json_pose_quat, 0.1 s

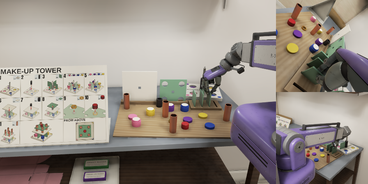R 618 36 83, 12 -2 -99, 18 98 0, 1, tips 15 39 122, 23 55 121, 6 54 123, -8 30 74, -17 31 65. Base. Camera -376 524 538, 91 -13 -39, -14 -99 -1
{"arm": {"position": [0.618, 0.036, 0.083], "rotation": [0.060, 0.091, 0.994, -0.006], "gripper": 0.001, "thumb": [0.015, 0.039, 0.122], "index": [0.023, 0.055, 0.121], "middle": [0.006, 0.054, 0.123], "ring": [-0.008, 0.030, 0.074], "little": [-0.017, 0.031, 0.065]}, "base": [0.000, 0.000, 0.000]}

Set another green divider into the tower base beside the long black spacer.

{"arm": {"position": [0.618, 0.036, 0.090], "gripper": 0.000, "thumb": [0.017, 0.052, 0.117], "index": [0.022, 0.049, 0.119], "middle": [0.006, 0.047, 0.120], "ring": [-0.008, 0.029, 0.070], "little": [-0.016, 0.030, 0.061]}}
